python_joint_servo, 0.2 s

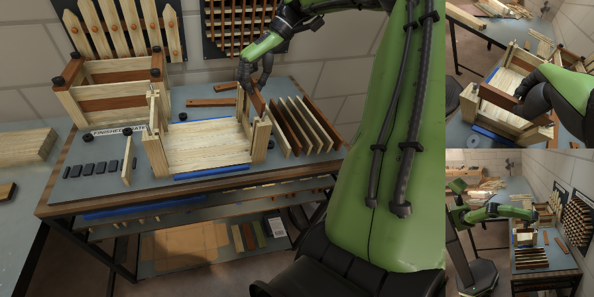R joints -36 131 67 78 89, 486 -411 1046, -13 9 -99, 43 90 2, 5, tips 15 37 124, 24 57 125, 6 57 125, -10 43 56. Torso joints 601. Base. Head -35 47. Camera 115 -46 1356, 56 -39 -73, -58 -82 0
arm.servo_j([-0.630, 2.289, 1.169, 1.357, 1.546])
arm.gripper.move(0.005)
arm.move_thumb(0.015, 0.037, 0.124)
arm.move_index(0.024, 0.057, 0.125)
arm.move_middle(0.006, 0.057, 0.125)
arm.move_ring(-0.010, 0.043, 0.056)
torso.move(0.601)
base.move(0.000, 0.000, 0.000)
head.move(-0.614, 0.819)

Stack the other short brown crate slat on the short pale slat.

arm.servo_j([-0.636, 2.287, 1.172, 1.352, 1.541])
arm.gripper.move(0.000)
arm.move_thumb(0.015, 0.047, 0.121)
arm.move_index(0.023, 0.052, 0.123)
arm.move_middle(0.006, 0.052, 0.123)
